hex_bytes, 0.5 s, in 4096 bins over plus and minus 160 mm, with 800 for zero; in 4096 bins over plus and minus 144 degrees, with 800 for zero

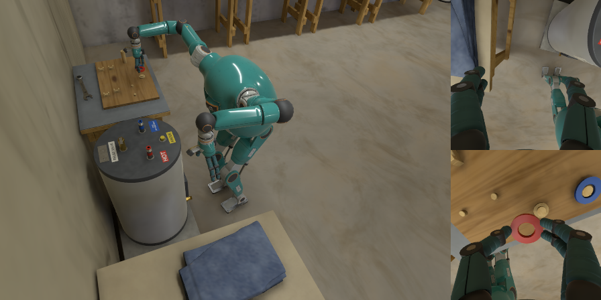R -514 1106 1756, -1 100 0, 1 0 100, 46, tips 0 -32 145, 12 30 146, -12 32 146. L -46 972 830, 0 100 0, -52 0 85, 126, tips 0 75 145, 12 -74 147, -12 -74 147. Base. Camera 2001, 2 73 69, 100 -3 0

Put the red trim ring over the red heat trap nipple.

67518C78A80180375CBFD800800800800800800800800800800800800800800800000800800800800800800800800800800800800
